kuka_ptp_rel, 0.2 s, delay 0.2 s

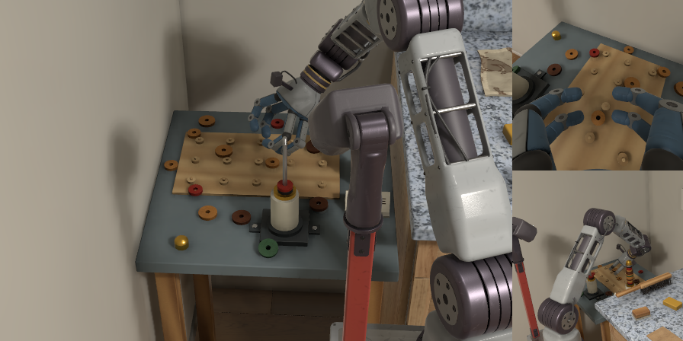R joints -20 40 93 49 66 -39, 793 360 65, -35 61 -71, 87 50 1, 38, tips 19 -27 131, 18 27 130, -18 27 130, -18 -28 130. Torso joints 299. Camera -563 249 1118, 77 7 -64, 8 -100 -2

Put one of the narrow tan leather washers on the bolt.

PTP_REL {A1 -0.01, A2 1.55, A3 0.30, A4 0.69, A5 -1.18, A6 -1.58}
